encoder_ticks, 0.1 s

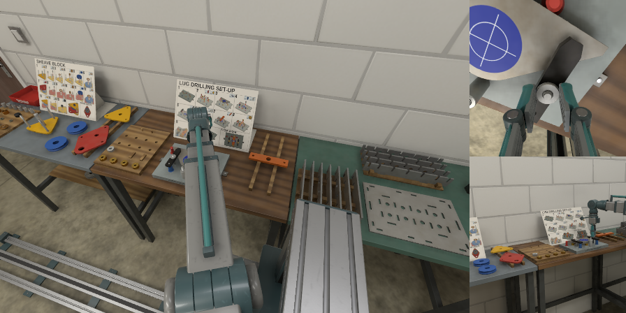R joints 63 94 45 46 0 -94 -5, 294 -491 92, -1 0 -100, -86 -52 1, 25. Torso joints 674. Base. Camera -21 93 786, 20 -67 -72, -96 -29 0
2770,3113,45,46,2044,978,1995,25,674,0,0,2048

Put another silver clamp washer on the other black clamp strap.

2770,3106,45,45,2044,986,1995,15,674,0,0,2048
